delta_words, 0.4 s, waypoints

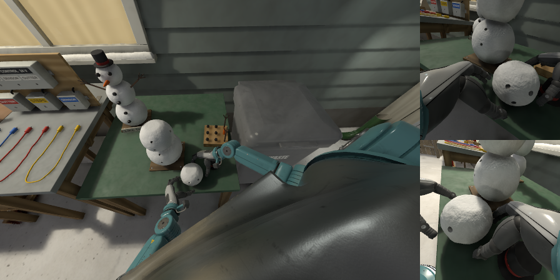R -53 671 306, -28 89 -37, -76 3 65, 84, tips 15 -3 124, 21 96 125, 4 96 125. L -122 675 222, 49 64 59, 79 -2 -62, 84, tips 15 3 125, 21 -96 126, 4 -96 125. Base. Head -33 54. Camera 701, 0 81 59, 100 0 0

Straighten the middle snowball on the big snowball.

R right 3 away 4 open 1t500500500i500500500m500500500 L left 2 near 3 open 1t500500500i500500500m500500500 B500500500 E501500
